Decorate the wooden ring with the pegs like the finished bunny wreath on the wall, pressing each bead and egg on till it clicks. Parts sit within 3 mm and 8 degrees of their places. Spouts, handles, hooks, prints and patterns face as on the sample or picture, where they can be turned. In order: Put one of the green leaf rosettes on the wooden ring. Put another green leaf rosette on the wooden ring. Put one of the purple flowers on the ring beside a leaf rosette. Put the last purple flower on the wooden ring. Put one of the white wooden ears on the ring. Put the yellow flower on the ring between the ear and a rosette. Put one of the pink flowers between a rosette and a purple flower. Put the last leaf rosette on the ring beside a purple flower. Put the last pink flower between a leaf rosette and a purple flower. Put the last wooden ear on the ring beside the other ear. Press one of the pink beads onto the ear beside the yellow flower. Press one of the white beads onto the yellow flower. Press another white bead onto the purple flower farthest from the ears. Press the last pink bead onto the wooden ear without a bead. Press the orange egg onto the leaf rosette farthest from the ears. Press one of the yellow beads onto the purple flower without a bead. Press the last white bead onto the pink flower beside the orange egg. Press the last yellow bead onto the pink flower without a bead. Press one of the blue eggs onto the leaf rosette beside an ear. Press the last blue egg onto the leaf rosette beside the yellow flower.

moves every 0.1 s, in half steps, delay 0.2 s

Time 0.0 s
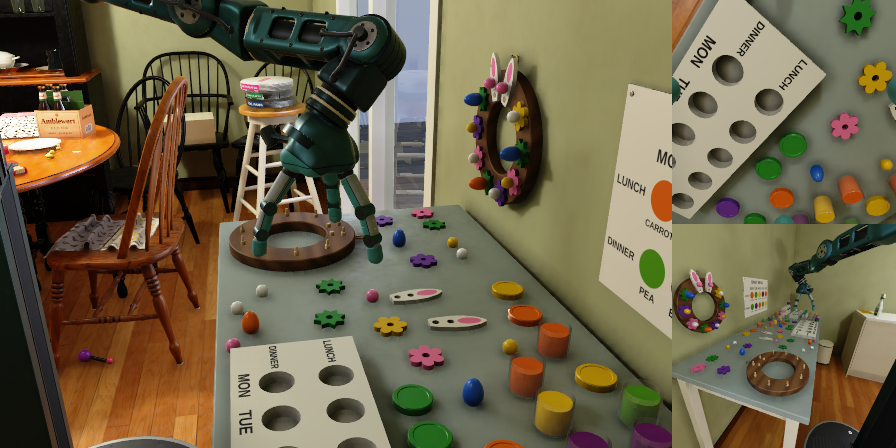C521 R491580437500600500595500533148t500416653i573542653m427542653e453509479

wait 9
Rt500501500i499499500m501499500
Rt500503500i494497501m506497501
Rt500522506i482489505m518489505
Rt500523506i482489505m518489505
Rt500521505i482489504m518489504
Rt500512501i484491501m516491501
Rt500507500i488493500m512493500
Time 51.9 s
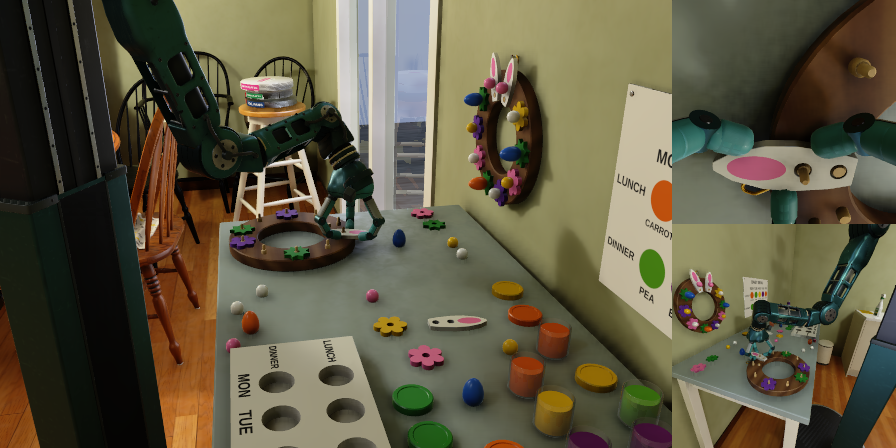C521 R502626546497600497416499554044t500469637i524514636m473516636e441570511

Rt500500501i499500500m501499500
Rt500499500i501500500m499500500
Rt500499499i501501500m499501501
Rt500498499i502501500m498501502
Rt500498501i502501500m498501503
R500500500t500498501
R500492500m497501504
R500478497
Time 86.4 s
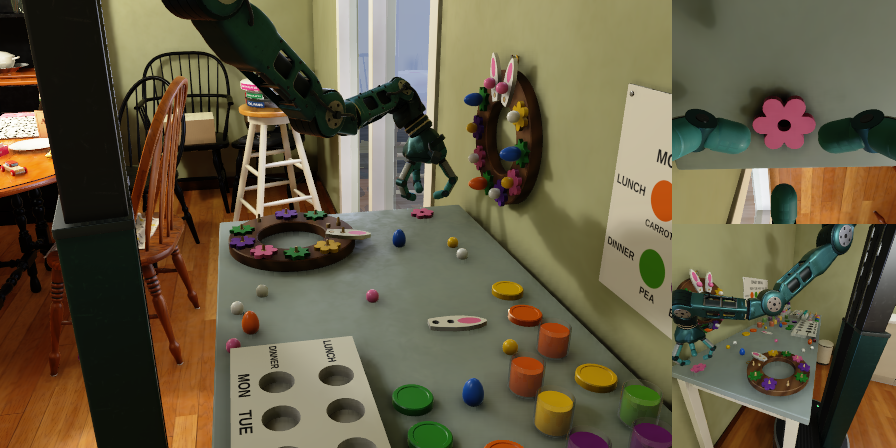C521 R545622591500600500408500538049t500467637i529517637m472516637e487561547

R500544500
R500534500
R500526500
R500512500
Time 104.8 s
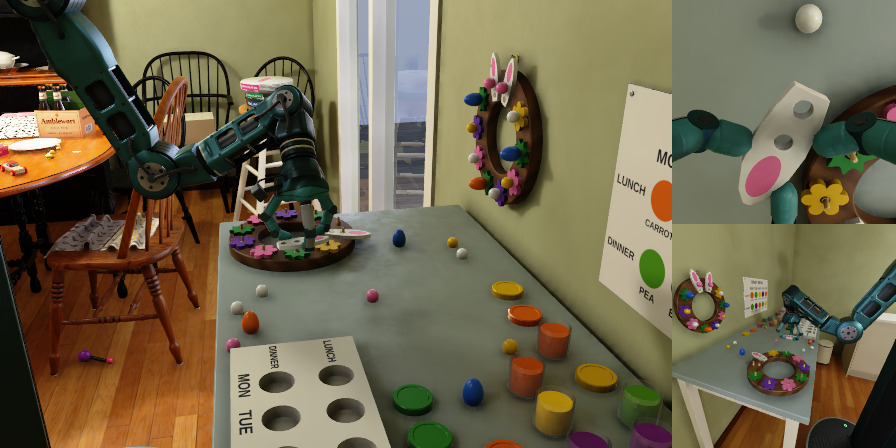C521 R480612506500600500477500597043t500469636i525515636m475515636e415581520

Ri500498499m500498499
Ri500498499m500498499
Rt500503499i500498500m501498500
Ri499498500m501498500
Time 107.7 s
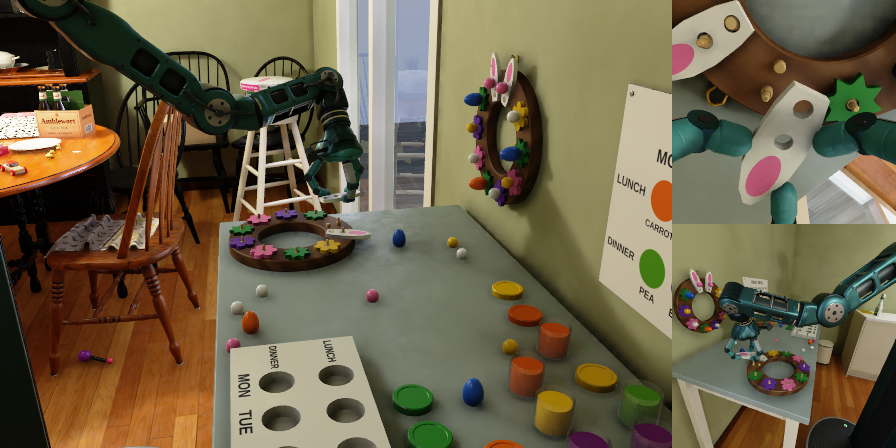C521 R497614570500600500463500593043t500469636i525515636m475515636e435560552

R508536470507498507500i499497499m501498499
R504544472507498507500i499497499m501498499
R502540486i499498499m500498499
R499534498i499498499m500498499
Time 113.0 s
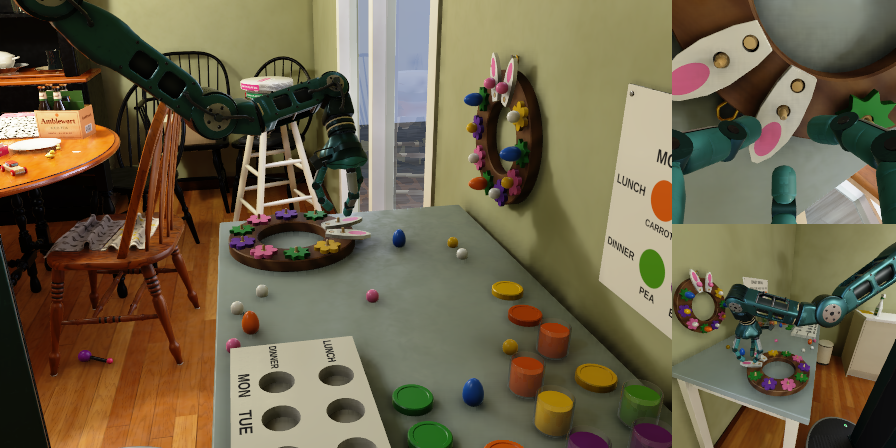C521 R499614563496600504462495592032t500476652i521512652m479512652e436562547

R515488398497500500500t500498501i502501501m498501501
R516496392497498500500i502501501m498501501
R517500394
R517500394499498498500
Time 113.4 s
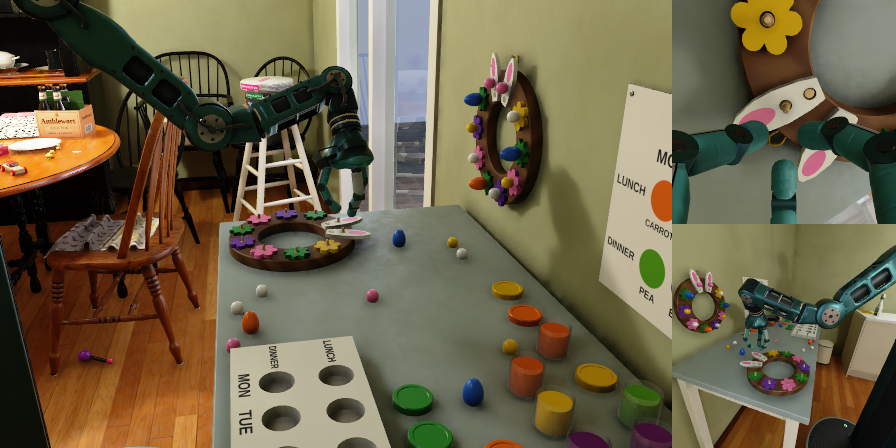C521 R502611541497600503461496592029t500477652i520511652m481511652e435566537

R516500392496500498500
R514500393496500498500
R516500392
R516500392499498498500
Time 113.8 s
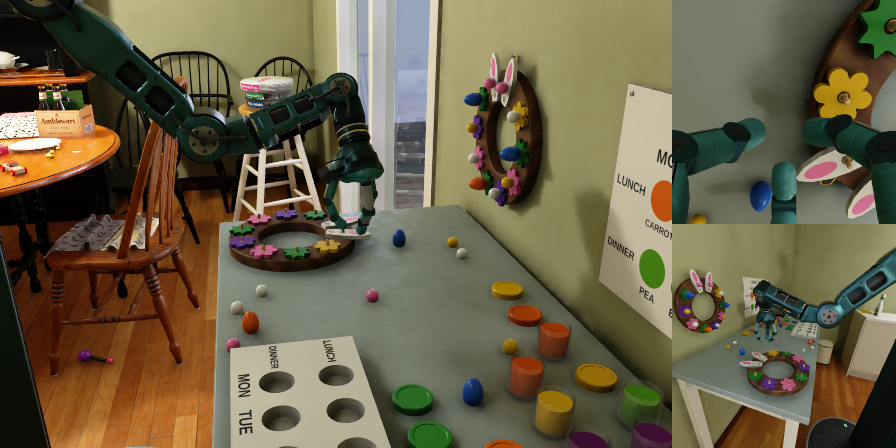C521 R505611521498600502461498592031t500476652i520512652m480512652e436567527

R517504394498498497500
R518510395
R515520405
R510532429
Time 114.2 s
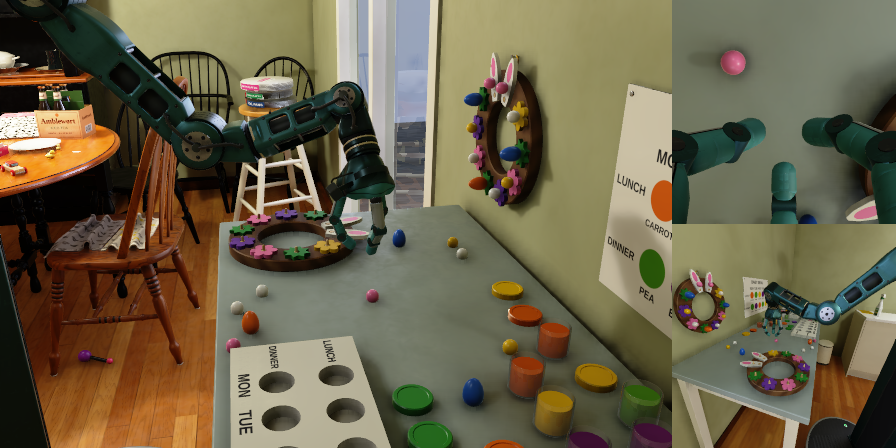C521 R508612499499600501460499592031t500476652i520512652m480512652e437567517

R505534459497498500500
R503520483
hold
hold
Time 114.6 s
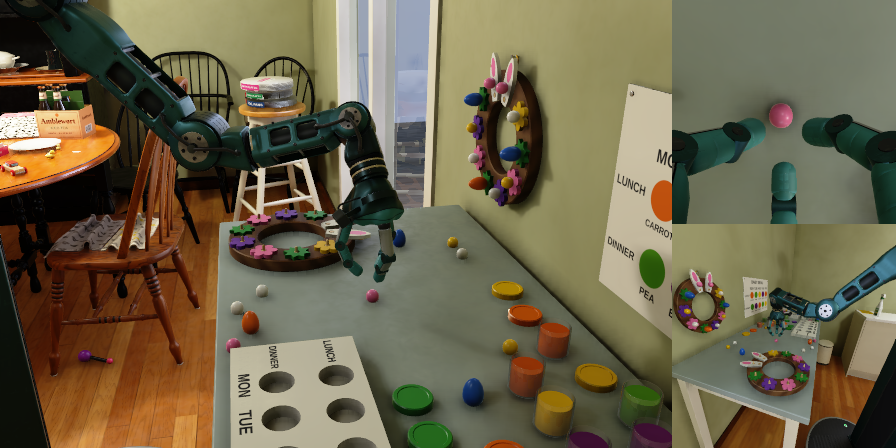C521 R510617489499600500459499591031t500476652i520512652m480512652e438566512

hold
R500520500
R501538502500500497500
R500542503
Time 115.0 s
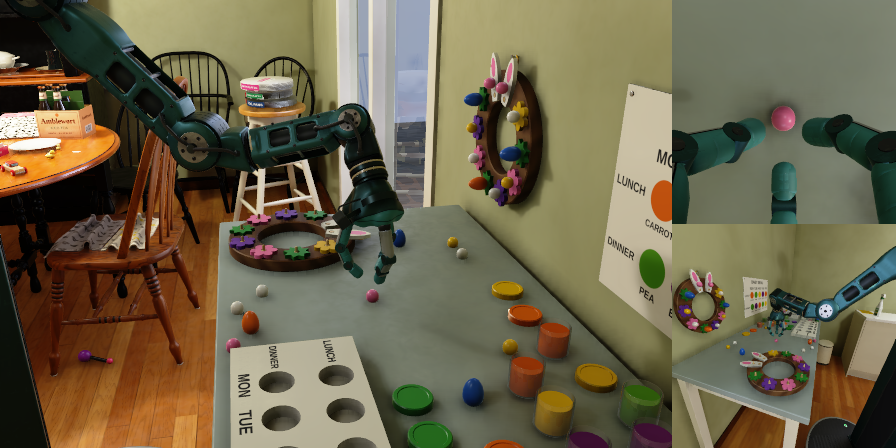C521 R510619489500600500459500591031t500476652i520512652m480512652e438566512

R498536501
R500528500
R500520500
R500510500
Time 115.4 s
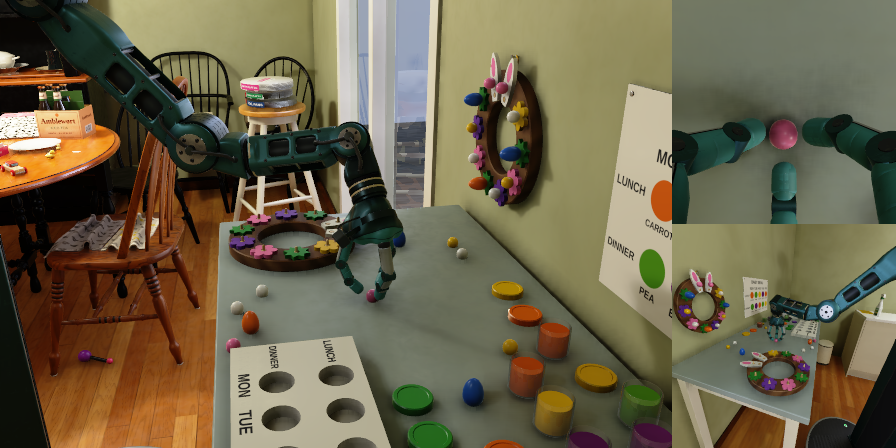C521 R510627489500600500459500591031t500476652i520512652m480512652e437567512

hold
hold
R500498500
hold
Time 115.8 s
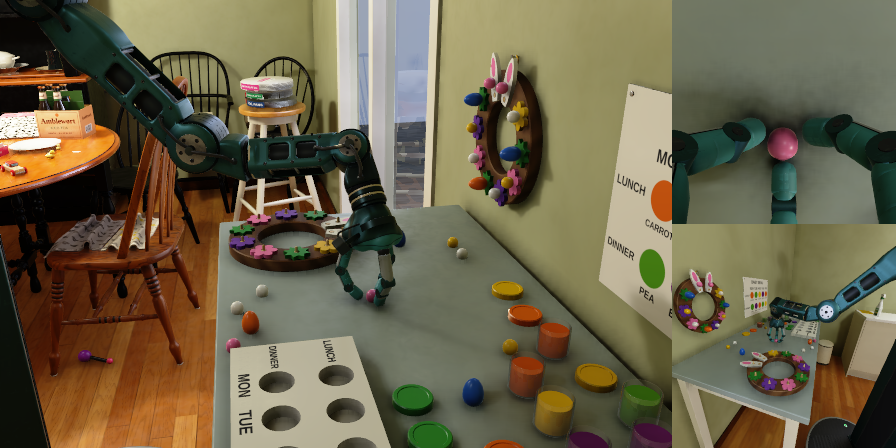C521 R510628489501600500459500591031t500476652i520512652m480512652e437567512

hold
Rt500505500i496498500m504498500
hold
Rt500505500i496498500
Rt500505500i496498500m504498500
Rt500505500i496498500m504498500
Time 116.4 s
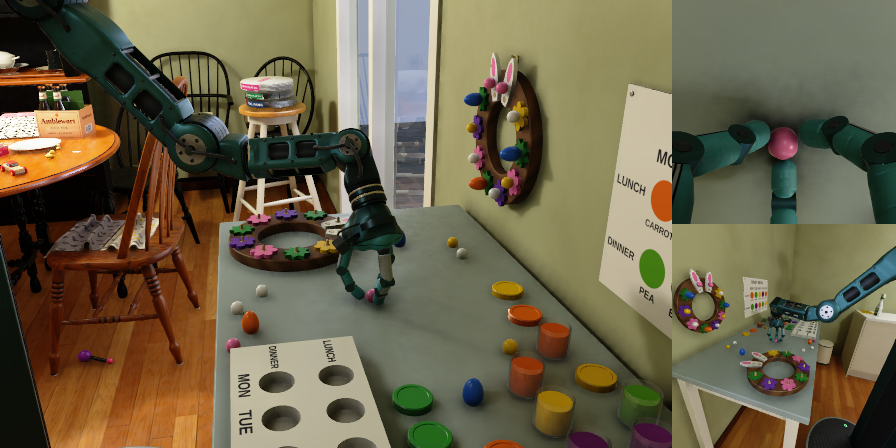C521 R510628489501600500459500591023t500481652i517510652m483510652e437567512

Rt500505500i496498500
Rt500505498i494496497m506497497
Rt500515492i481489488m519489488
Rt500524484i470483476m530483477
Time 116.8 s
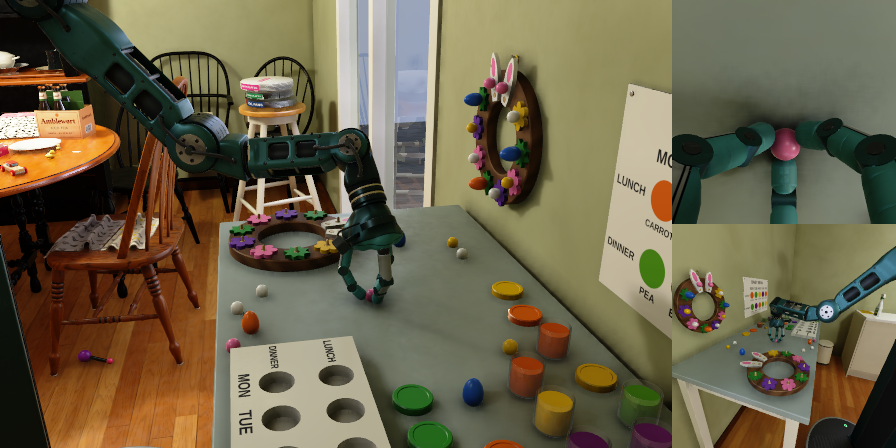C521 R510628489501600500459500591018t500484653i515509653m485509653e437567512

Rt500526482i467481473m532481474
Ri468482475
Rt500525484
hold
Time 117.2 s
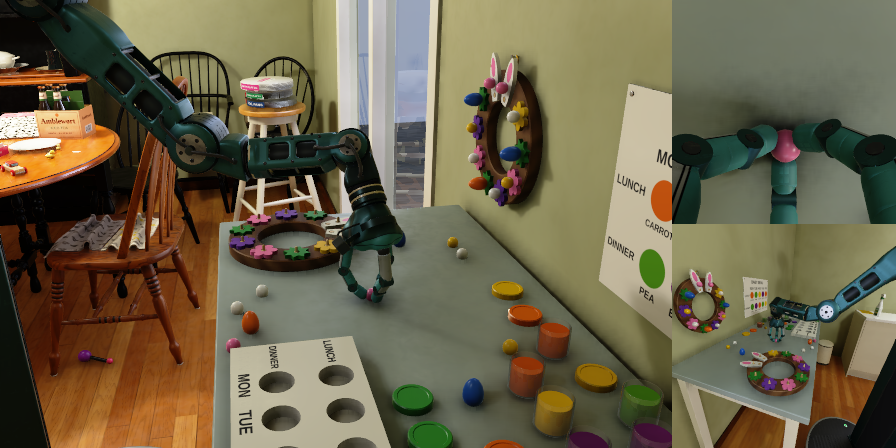C521 R510628489501600500459500591014t500486651i514508651m486508651e437567512

hold
R500474500
R499446506
R496420522500498500500
R491414546500494500500
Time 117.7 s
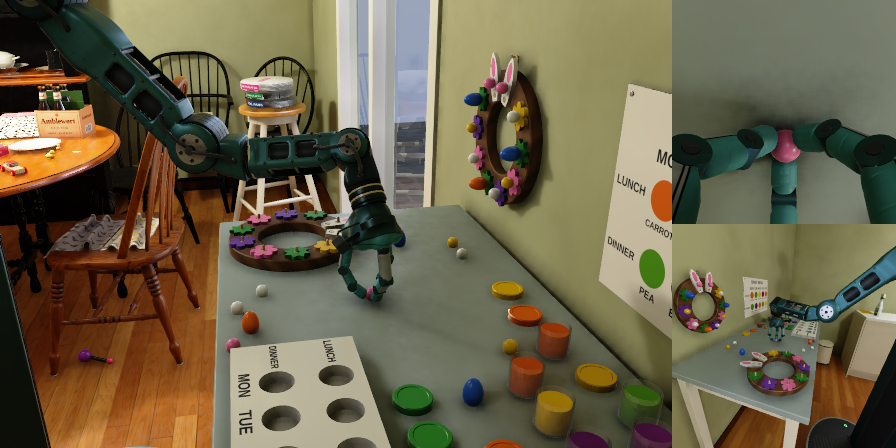C521 R510624489501600500459500591014t500486651i514508651m486508651e437567512

R486428577500490500500
R481452600500488503500
R478478612500488503500
R477492615501488502500
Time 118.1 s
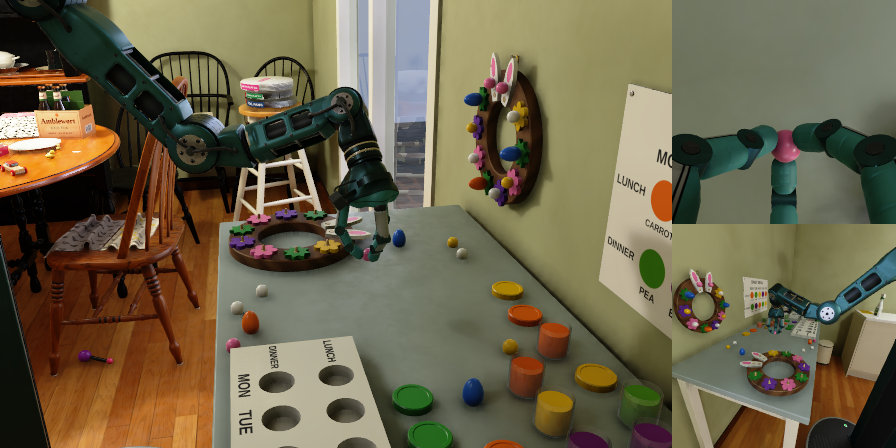C521 R508609500501600500455501589014t500486651i514508651m486508651e435568519

R479500617501486502500
R479502614500486500500
R479506614500486500500
R478510612501488502500
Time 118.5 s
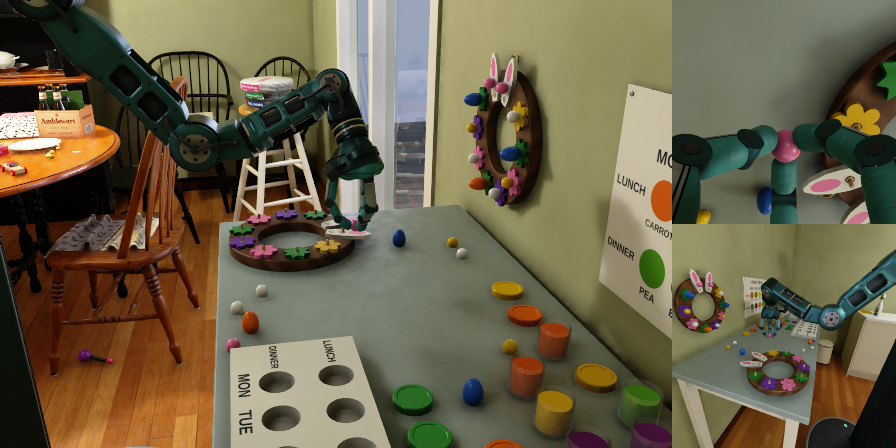C521 R503607524500600500446501584014t500486651i514508651m486508651e431570529

R483520592501490502500
R488528565500492500500
R495522534502494499500
hold
